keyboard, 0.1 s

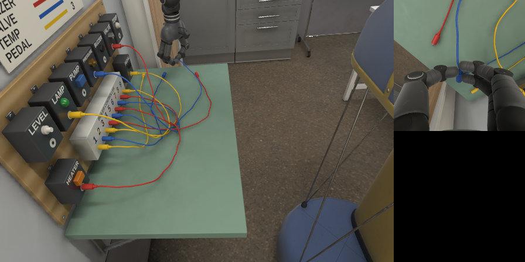R -140 516 1018, -8 99 7, -70 0 -71, 2, tips 0 -13 160, 15 8 159, -15 15 162. Base. Camera 1410, -6 67 74, 100 9 0

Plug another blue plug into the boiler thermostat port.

> d4 f16 w4 e3 x2 thumb 0 -1 1 index 0 1 1 middle 0 1 1
